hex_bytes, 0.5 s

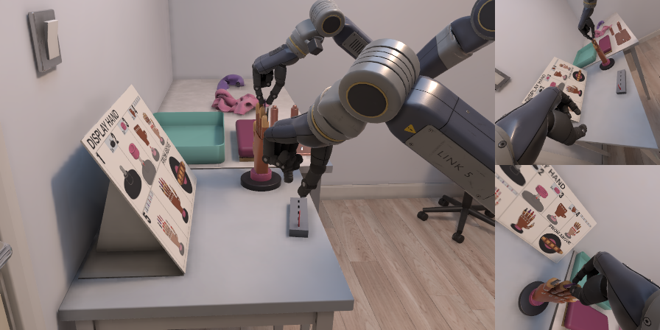R 44 260 1051, -10 98 18, -99 -10 2, 0, tips 14 36 124, 16 54 125, 6 45 63, -10 43 56, -22 42 51. L 74 272 590, -10 98 17, 49 20 -85, 11, tips 15 -28 124, 15 -66 126, 6 -44 74, -10 -40 66, -21 -39 59. Base. Camera 494, 0 38 92, 100 0 0

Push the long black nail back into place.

800800800800800800EE67FC7EE8007F98297FF8017EC8808027E884080B7D886B800800800800800800E26800800800800800800800800800800800800800800800800800800
